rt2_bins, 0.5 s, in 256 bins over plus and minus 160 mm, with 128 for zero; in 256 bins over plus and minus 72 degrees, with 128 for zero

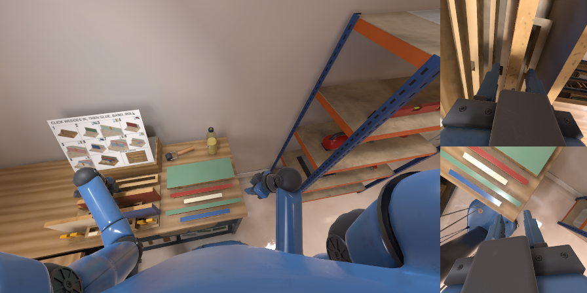R 345 -180 254, 30 30 -91, 71 -71 0, 36. L 440 444 132, 1 0 -100, -100 -3 -1, 48. Base. Camera 102 -11 918, 58 -9 -81, -15 -99 0

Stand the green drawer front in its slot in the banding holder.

0 128 128 128 128 128 128 158 128 117 152 128 125 128 137 128 128 128
